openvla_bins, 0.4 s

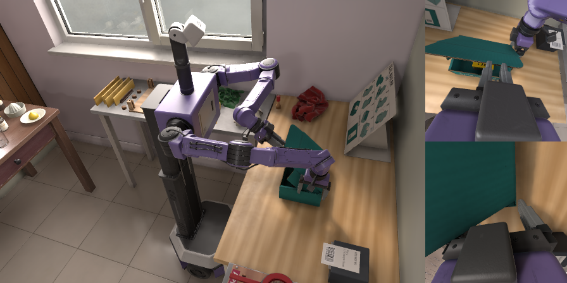R 428 222 1379, 2 72 70, 93 23 -27, 93. L 297 15 1384, 79 59 15, -36 65 -67, 20. Base. Camera 1219, -11 -74 -66

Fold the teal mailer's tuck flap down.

128 128 128 128 128 128 255 128 152 152 121 141 114 54 128 128 128
